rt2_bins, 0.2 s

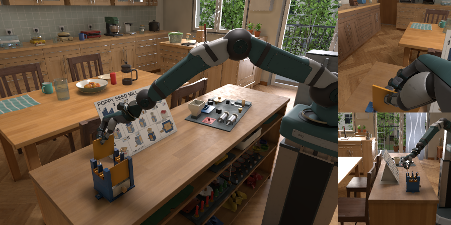R 560 -599 1003, 62 0 -79, -6 -100 -5, 0, tips 15 41 125, 24 53 125, 6 55 125. Base. Camera 962 108 1474, -67 -61 -42, -67 74 1

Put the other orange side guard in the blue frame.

0 131 129 109 128 128 128 255 128 128 128 128 128 128 128 128 128 128 128 128
